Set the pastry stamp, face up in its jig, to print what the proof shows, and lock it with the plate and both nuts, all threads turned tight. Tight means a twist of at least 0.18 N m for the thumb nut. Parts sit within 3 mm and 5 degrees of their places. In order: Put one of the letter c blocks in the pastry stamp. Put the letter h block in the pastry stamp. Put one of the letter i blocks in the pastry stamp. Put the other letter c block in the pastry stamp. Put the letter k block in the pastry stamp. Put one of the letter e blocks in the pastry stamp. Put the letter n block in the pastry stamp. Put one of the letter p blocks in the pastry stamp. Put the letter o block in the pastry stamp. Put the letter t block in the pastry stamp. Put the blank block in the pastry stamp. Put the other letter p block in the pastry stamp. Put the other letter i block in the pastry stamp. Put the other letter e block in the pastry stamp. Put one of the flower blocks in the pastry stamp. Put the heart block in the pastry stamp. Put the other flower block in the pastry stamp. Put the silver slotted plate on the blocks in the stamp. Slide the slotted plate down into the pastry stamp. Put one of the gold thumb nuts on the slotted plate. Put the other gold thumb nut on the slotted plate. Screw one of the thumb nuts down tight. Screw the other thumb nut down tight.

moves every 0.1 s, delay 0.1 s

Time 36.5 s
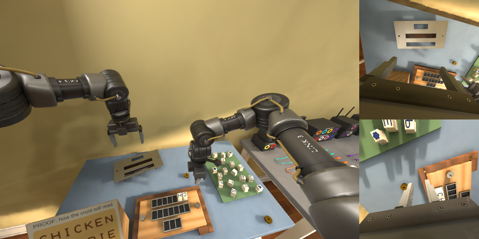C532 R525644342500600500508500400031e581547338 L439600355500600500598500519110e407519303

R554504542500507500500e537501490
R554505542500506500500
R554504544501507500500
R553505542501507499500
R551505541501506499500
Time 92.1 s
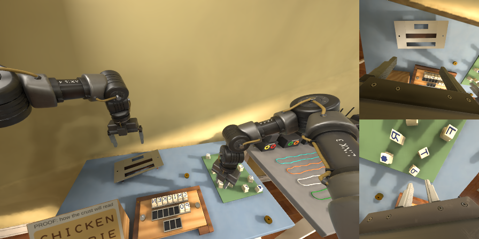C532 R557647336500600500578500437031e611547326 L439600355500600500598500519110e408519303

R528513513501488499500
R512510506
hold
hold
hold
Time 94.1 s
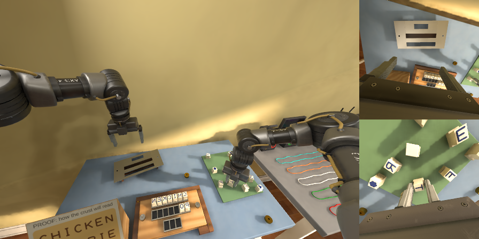C532 R567657340500600500586500449030e616555324 L439600355500600500598500519110e408519303

hold
R499498500
R499486500
R499472499500499500500
R495463497500495500500
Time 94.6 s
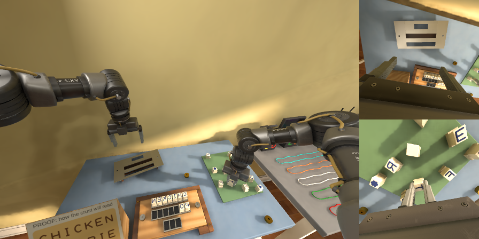C532 R567653340500600500586500450021e617552323 L439600355500600500598500519110e408519303

R487462494500488500500
R471475487500474499500
R456491481500461498500e460488524
R448499478500453498500e449493528
R445500477500451499500e445495526
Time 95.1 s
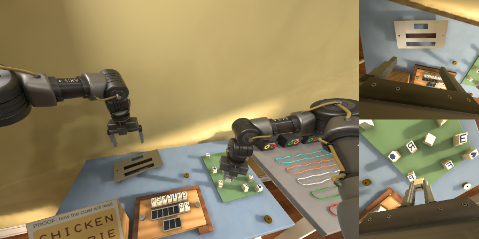C532 R553642334501600501600499491021e603545330 L439600355500600500598500519110e407519303

R447500477500452499500e443498522
R448500476500452499500e439498519
R447500476500451499500
R447500476500452499500
R447500477499453498500
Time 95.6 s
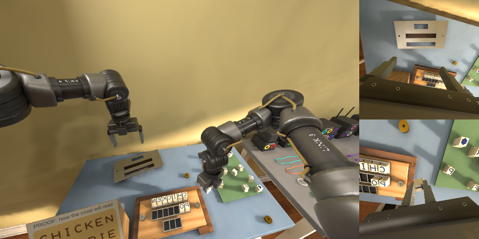C532 R526642322502600503571496570021e571544339 L439601355500600500598500519110e407519303

R447500477499452497500
R448499478499452498500e433497494
R451500478499454498500
R462505483500465499500
R475510488500477499500
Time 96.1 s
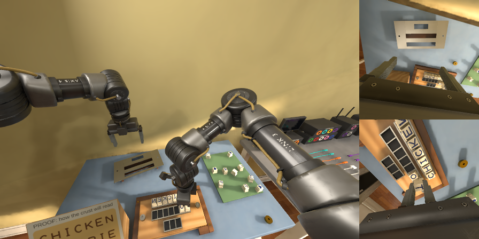C532 R500642311504600504495496600021e539544337 L439600355500600500598500519110e408519303

R489509495500488500500
hold
hold
hold
R500509500
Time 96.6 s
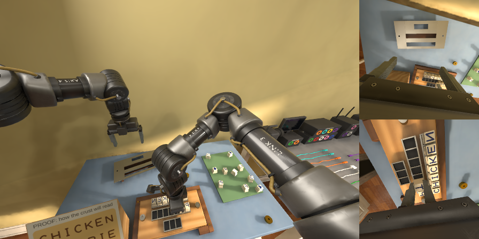C532 R495644309504600505480496598021e536546336 L439600355500600500598500519110e408519303

R500518500
R501519499
R501513500
R500507499499500501500
R499504498
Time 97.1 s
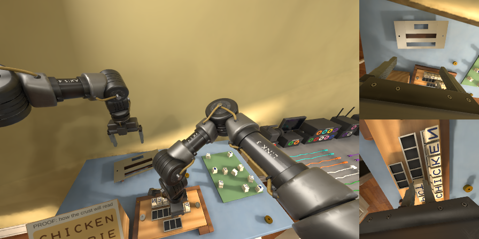C532 R496651309504600505480496598021e535552336 L439600355500600500598500519110e408519303

R500504500497500503500
R501505501496500504500
R501504501
R501502501499500501500
hold
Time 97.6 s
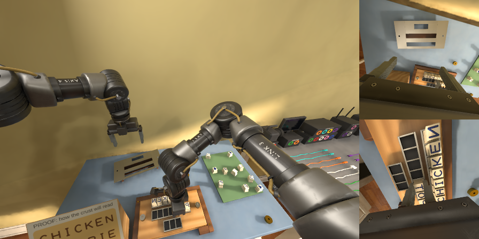C532 R496653309499600500480500598021e540555338 L439600355500600500598500519110e407519303

hold
R500500500500500500510
hold
hold
hold
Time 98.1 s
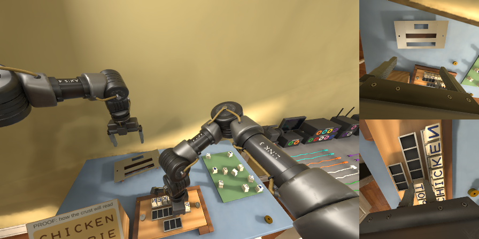C532 R496653309499600500480500598031e541555338 L439600355500600500598500519110e408519303

R500498500
R500486500
R503473502
R517472514500502500500
R532481528500504500500
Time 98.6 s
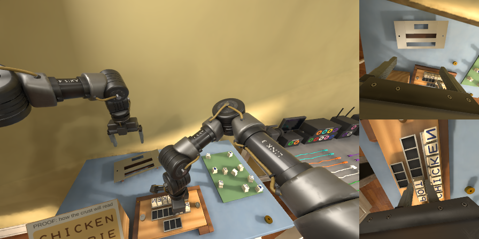C532 R497646310499600500480500598031e545548338 L439600355500600500598500519110e408519303

R544492539499505500500e556488504
R550500544499506500500
R552504546500506500500
R551505546500506499500
R550503545500506499500
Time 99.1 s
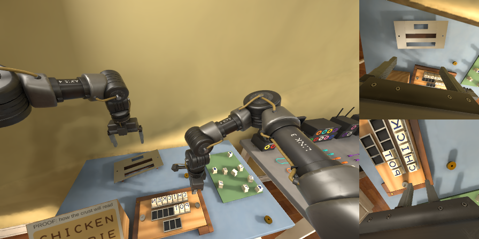C532 R520644331499600500490500600031e575546339 L439601355500600500598500519110e407519303

R550503545501506500500
R551504546501506500500e540500489
R552504546500507500500e533498489
R551503545500506500500e527500490
R551503546501506499500
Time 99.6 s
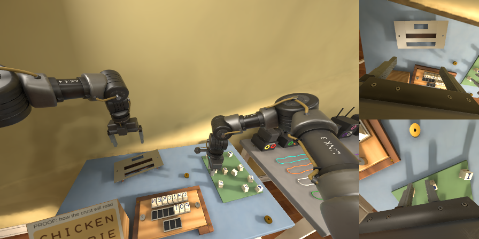C532 R546646355499600499502501600031e596546333 L439600355500600500598500519110e407519303

R550504545501506499500
R547505543501506500500
R536509532500504500500
R523513521500503499500
R509510509
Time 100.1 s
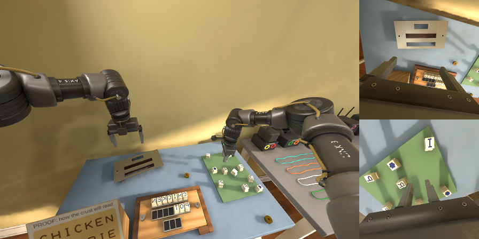C532 R569649375499600499510501599031e600550332 L439600355500600500598500519110e407519303

R502504502
R499500500501500500500
hold
R500500499500502500500
R501500496500512500500
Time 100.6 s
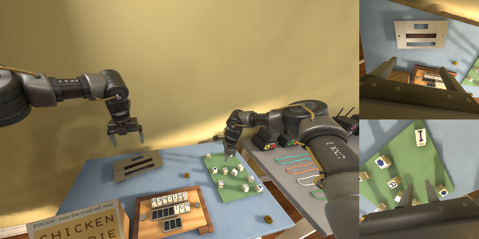C532 R570651376500600500512500599031e600550332 L439600355500600500598500519110e408519303

R502500493500524500500
R504500489500536500500
R505499487500543500500
R506499486500546500500
R505500487500547500500
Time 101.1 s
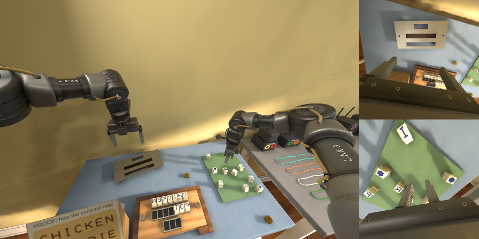C532 R572651372500600500562500579031e607553329 L439600355500600500598500519110e408519303

R505501487500547500500
R506500487500547500500
R505499486500548500500
R505499486500547500500
R505500486500547500500
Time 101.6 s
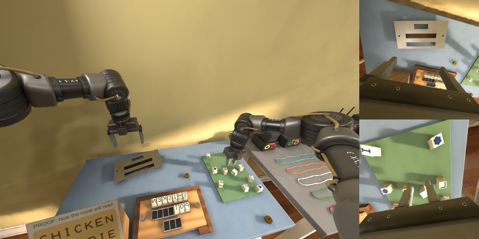C532 R575651365500600500600500506031e614558325 L439600355500600500598500519110e408519303

R505500486500547500500
R505500486499547500500e510503493
R505500487499544500500e509501493
R504500490500537500500
R503500493500526500500
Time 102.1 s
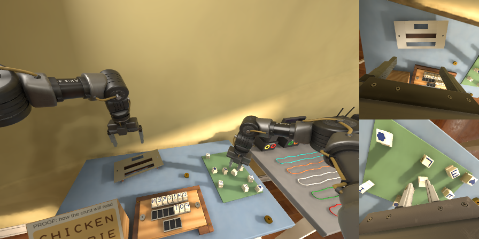C532 R578651358500600500573500432031e620560321 L439600355500600500598500519110e408519303

R502500496500514500500
hold
hold
hold
R500506500
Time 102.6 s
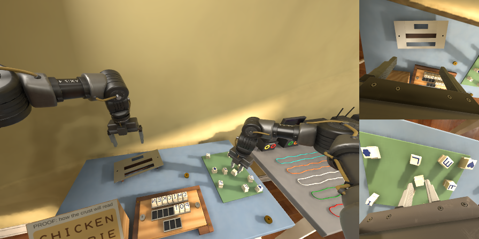C532 R578651357500600500560500420031e621560320 L439600355500600500598500519110e408519303

R500513500
R500516499
R500513500
R500508500
hold
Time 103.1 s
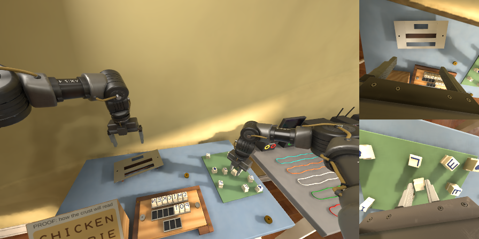C532 R578658357500600500560500420031e620564320 L439600355500600500598500519110e408519303

hold
hold
R500499500500500500469
hold
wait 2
R500492499
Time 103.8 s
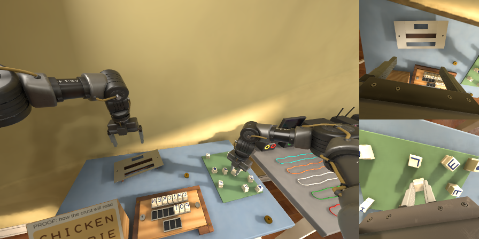C532 R578657357500600500560500420021e620564320 L439600355500600500598500519110e408519303

R500479499
R498468499e502474500
R493463497500501500500e497465501
R480468490500503499500e489464507
R462482479500506499500e480476513
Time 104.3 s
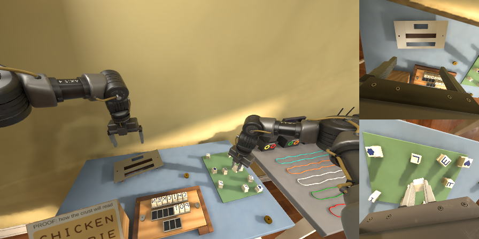C532 R576644356500600501559501419021e619551321 L439600355500600500598500519110e407519303

R448493471500507499500e471487519
R442499468500508500500
R442500468500508500500
R442500468501508500500e450493524
R442500468501509499500e440489524
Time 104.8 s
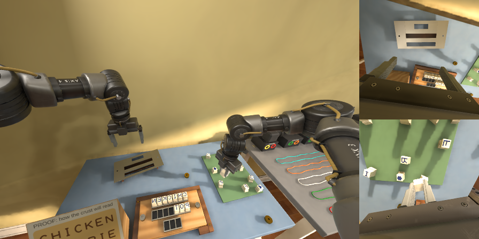C532 R550641341501600502548501412021e600547332 L439600355500600500598500519110e408519303

R442499468501509499500e436493521
R441500468500509500500e436500517
R442500469500508500500e433500512
R443500468501508500500e426491506
R444500468501508500500e424490499
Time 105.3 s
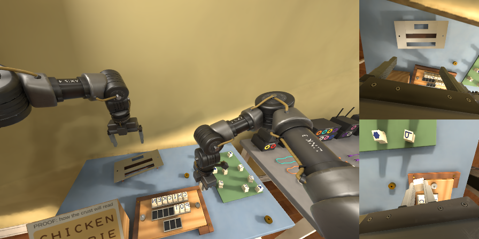C532 R520641324503600503534502406021e564544339 L439600355500600500598500519110e408519303

R443499468501509500500
R443499469501509500500
R452503474501507500500
R467509482501505500500
R482510490
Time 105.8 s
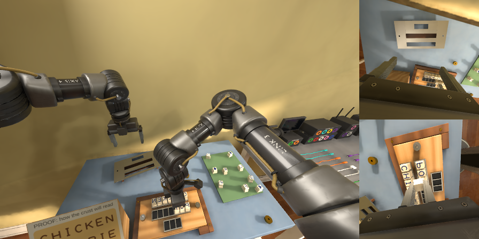C532 R493642310505600505521504402021e533546335 L439601355500600500598500519110e408519303

R493506496
hold
R501500500
hold
hold
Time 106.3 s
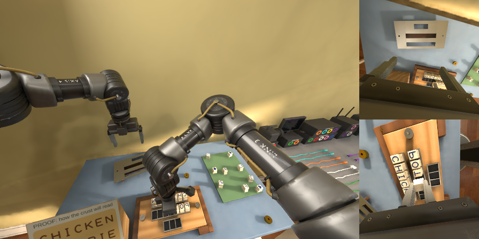C532 R490645308504600505520504402021e530547334 L439600355500600500598500519110e408519303

R500509500
R500518500
R500519500
R499513500
R499507499
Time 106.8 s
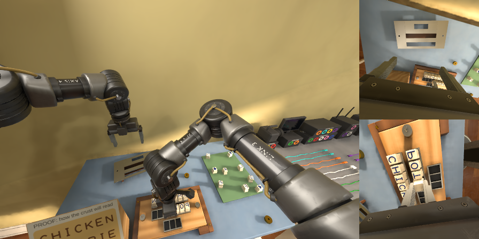C532 R490651308505600505520504402021e529553334 L439601355500600500598500519110e408519303

R499504498499500501500
R500504500497500503500e511503504
R501505501495500504500e517504506
R501503502497500503500
R500501501
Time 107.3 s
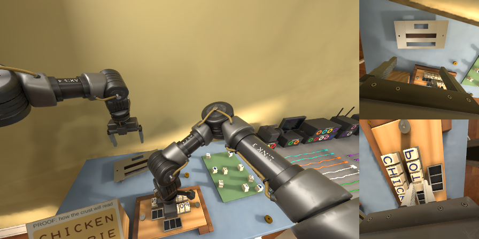C532 R490653308501600501520500402021e534554336 L439600355500600500598500519110e408519303

hold
R499500500500500500500
hold
R500500500500500500510
hold
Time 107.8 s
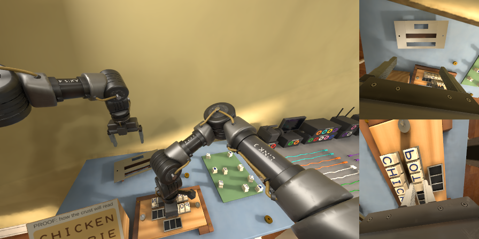C532 R490653308500600500520500402021e534555336 L439600355500600500598500519110e408519303

hold
R500500500
R500497500
R501485500
R504474502
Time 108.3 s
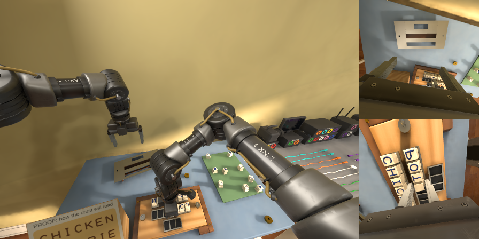C532 R490652308501600500520500402031e534553336 L439600355500600500598500519110e408519303

R519474509500503500500
R537482518500505500500
R552493525499507500500e558489509
R560501529499508500500
R561505530500509500500
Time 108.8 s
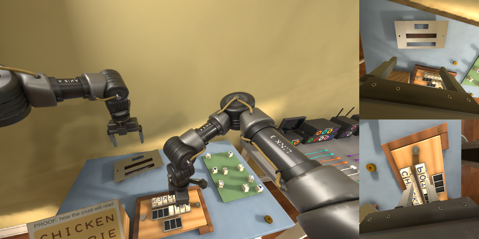C532 R506644316500600500512500401031e557546340 L439601355500600500598500519110e408519303

R561506529500508500500
R560505529500508500500
R560505529500508500500e566501486
R560505529500508500500e561500482
R557506527500508499500e554503481
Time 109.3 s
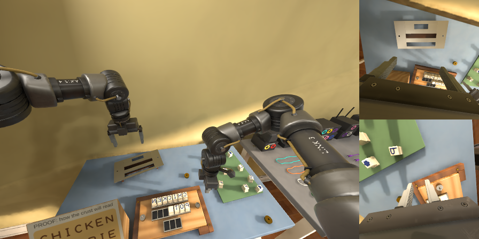C532 R537646332500600500497500400031e593547335 L439600355500600500598500519110e408519303

R543511521500506499500e536507486
R527515513501504499500
R511510506501502500500
hold
R499500500
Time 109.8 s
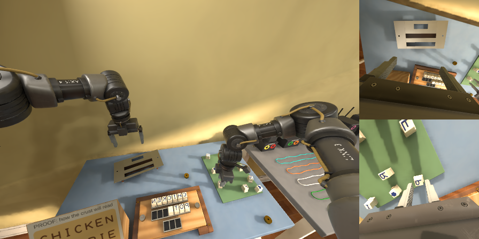C532 R553652339500600500489500401031e604551330 L439601355500600500598500519110e407519303

hold
hold
hold
R500506500
R500512500
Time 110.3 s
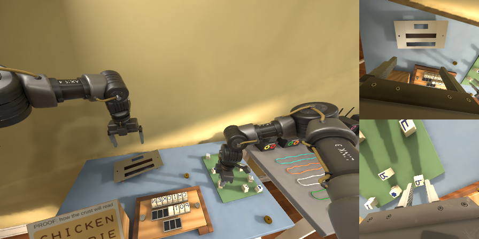C532 R553652339500600500489500401031e604551330 L439601355500600500598500519110e407519303

R500515500
R500513500
R500509500
R500503500
hold
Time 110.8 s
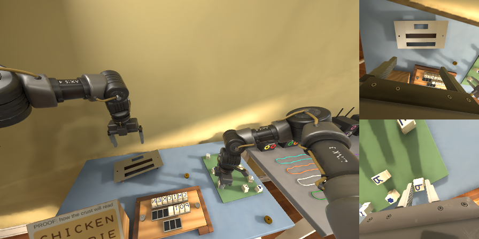C532 R553658339500600500489500401031e603555331 L439601355500600500598500519110e407519303

hold
R500499500500500500469
hold
hold
hold
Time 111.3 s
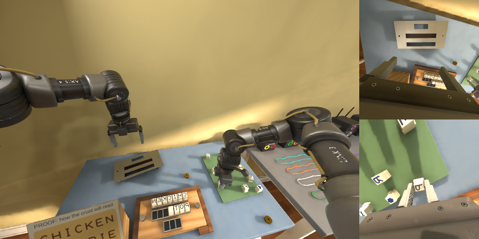C532 R553658339500600500489500401021e604555331 L439601355500600500598500519110e408519303

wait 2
R500498500
R500486500
R499472500
R495463498e499473498
R487463493500499499500
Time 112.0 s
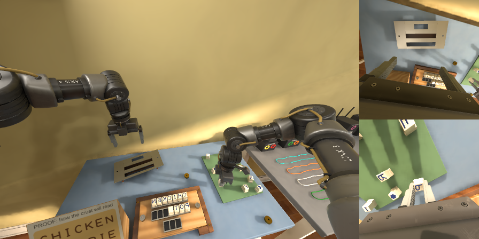C532 R553650339500600500489500401021e604549330 L439601355500600500598500519110e407519303

R468476484500496499500
R450489477500493499500
R440498473501492499500e434497521
R437500471501492499500e427497518
R437500470501492499500
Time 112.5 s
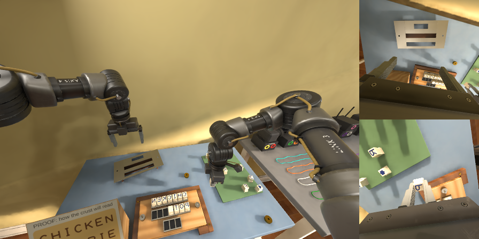C532 R532641329502600502499502400021e579543338 L439600355500600500598500519110e408519303

R439500471501492499500
R440500471501493499500
R439500471501493499500
R440500472501492499500e429500489
R443501473500492499500e436500485
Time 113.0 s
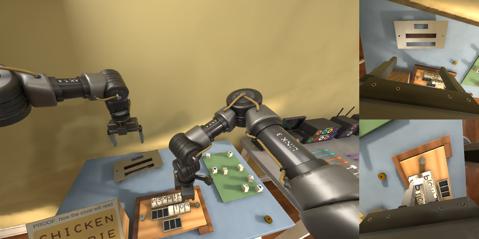C532 R500641314504600504512504401021e540544337 L439600355500600500598500519110e408519303

R456505479500494499500
R471510486
R487508494
R497503499500499501500
hold
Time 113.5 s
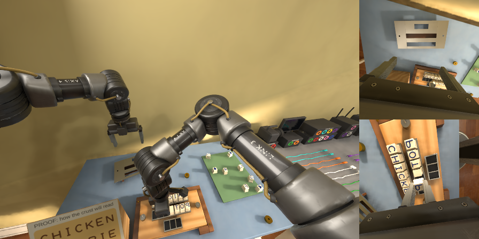C532 R483645306505600505519504402021e525547332 L439601355500600500598500519110e408519303

hold
R500509500
R500518500501500499500
R500519500
R500513500
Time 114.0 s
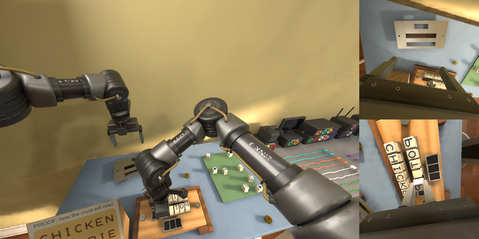C532 R483649307505600505520504402021e524551332 L439600355500600500598500519110e408519303

R500508499499500501500
R500504499
R500504500497500503500
R501505501496500504500
hold
